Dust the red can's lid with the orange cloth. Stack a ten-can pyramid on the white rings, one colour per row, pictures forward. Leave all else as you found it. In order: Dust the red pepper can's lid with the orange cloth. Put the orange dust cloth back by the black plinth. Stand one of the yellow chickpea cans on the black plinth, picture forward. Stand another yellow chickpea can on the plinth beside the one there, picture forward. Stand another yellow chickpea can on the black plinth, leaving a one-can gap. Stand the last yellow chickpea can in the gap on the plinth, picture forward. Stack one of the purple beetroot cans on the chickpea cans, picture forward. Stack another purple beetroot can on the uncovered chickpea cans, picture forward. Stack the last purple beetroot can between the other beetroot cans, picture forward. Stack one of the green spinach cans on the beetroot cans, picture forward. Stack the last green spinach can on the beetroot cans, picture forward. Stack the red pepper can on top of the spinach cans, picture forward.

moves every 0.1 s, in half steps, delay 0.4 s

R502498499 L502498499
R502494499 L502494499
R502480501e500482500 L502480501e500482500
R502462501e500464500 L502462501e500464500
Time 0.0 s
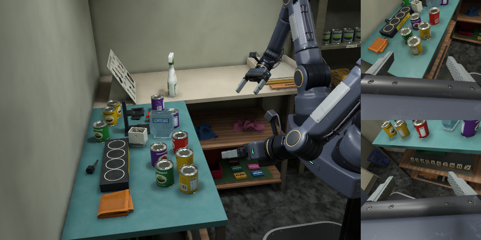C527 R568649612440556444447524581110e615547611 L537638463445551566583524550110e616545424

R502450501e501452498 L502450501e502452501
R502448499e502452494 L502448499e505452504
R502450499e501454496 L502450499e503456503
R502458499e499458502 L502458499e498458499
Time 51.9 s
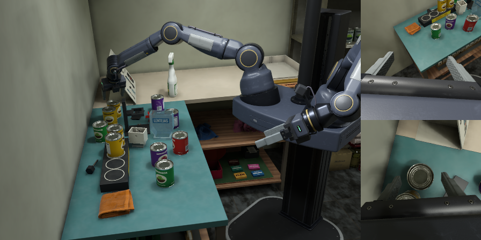C527 R406664650478586546590500543083e489579614 L552623456417551524540524588110e639530468

R500506506
R497518512
R493534517
R492544519
R497552512
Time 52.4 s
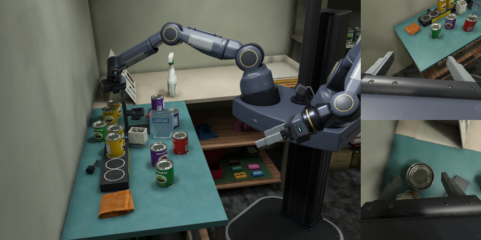C527 R406665650478586547590500543083e489579613 L552622456417551524540524588110e639530468

R499550504
R502538501
R502526501
R502512501
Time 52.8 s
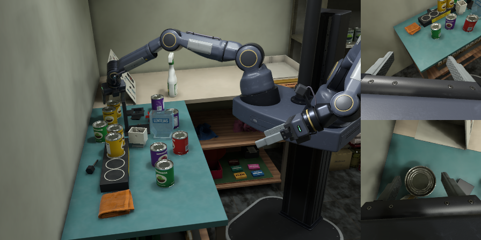C527 R405672653478586547590500543083e488587614 L552623456417551524540524588110e639530468

hold
hold
R502496499500498500460
R502498499500498500460
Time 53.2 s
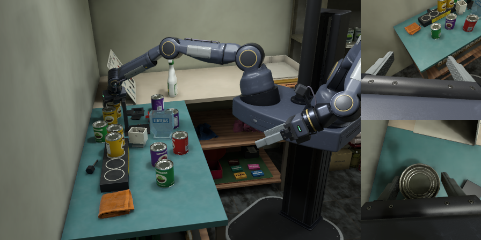C527 R404681654478586547590500543083e487595614 L552622456417551524540524588110e639530468

R502498501500500500460
hold
R504498499500500500460
R504498499500500500490
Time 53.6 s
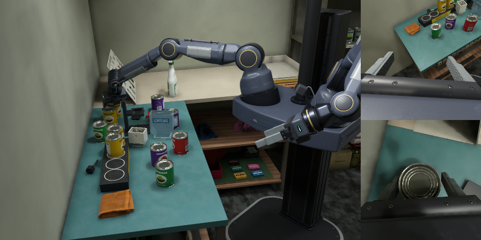C527 R404681654478586546590500544083e487596614 L552623456417551524540524588110e639530468

R502490501500500500490e498494491
R502476501500500500490e500482492
R502452501
R502426499
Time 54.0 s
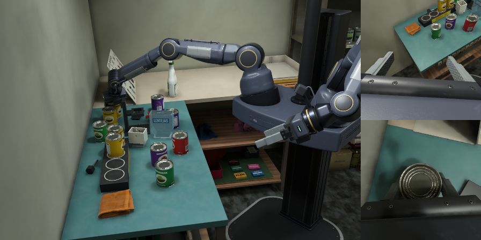C527 R404682654478586546590500544067e487596614 L552622456417551524540524588110e639530468

R501400498
R503388497
R504384495499498502500
R503382490
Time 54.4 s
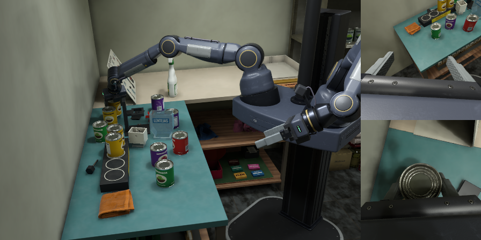C527 R405676654478586546590500544067e487592614 L552623456417551524540524588110e639530468

R505382485500496500500
R507386475500496500500
R510392459500494500500
R512402439500494500500
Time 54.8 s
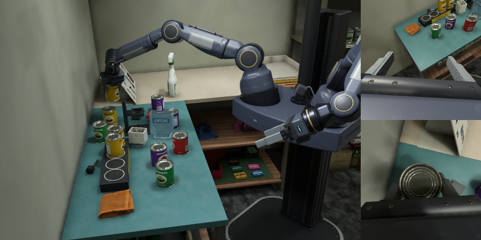C527 R405654653477586546589500545067e490577614 L552622456417551524540524588110e639530468

R516426419500494500500
R518454403500494500500
R522478392500492500500
R522492390500492500500
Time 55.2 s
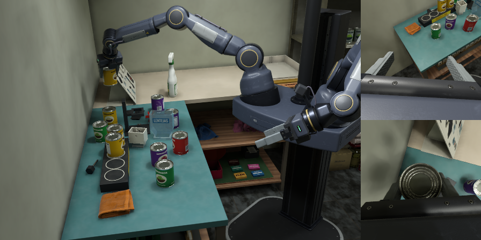C527 R406631646475586545588500548067e495563613 L552622456417551524540524588110e639530468

R523496388500494500500e509474455
R523496386500494500500
R524494384500492500500
R523494388500492500500
